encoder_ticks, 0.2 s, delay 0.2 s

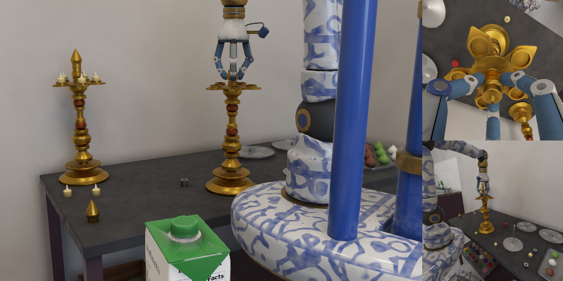R joints 24 0 2 101 0 79 -89, 397 -137 327, 0 0 -100, 39 92 0, 25, tips 0 -21 146, 17 9 146, -18 12 146. Torso joints 449. Base. Camera -339 850 443, 62 -75 -24, -77 -64 0
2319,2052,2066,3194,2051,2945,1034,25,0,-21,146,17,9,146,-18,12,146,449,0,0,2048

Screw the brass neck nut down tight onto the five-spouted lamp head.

2311,2052,2057,3193,2053,2947,1608,10,0,-11,142,6,3,140,-9,5,141,449,0,0,2048
